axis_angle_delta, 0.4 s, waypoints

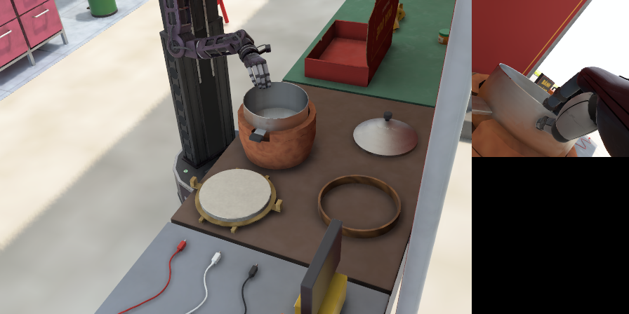R 551 -220 187, 61 -26 -75, 65 -37 66, 1, tips 13 31 104, 19 46 107, 2 44 105, -10 49 102, -23 52 92. Base. Camera 1547 -1176 1015, -61 49 -63, 68 73 -9

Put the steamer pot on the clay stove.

position: -0.2 0.0 -1.8; rotation: -0.30 -0.95 0.00 1.1; gripper: 0.0; thumb: 0.6 3.4 -1.9; index: -0.3 -2.5 -1.2; middle: 0.2 -0.8 -0.5; ring: 0.0 -0.5 -0.2; little: 0.0 -0.1 0.0
base: 0.0 0.0 0.0
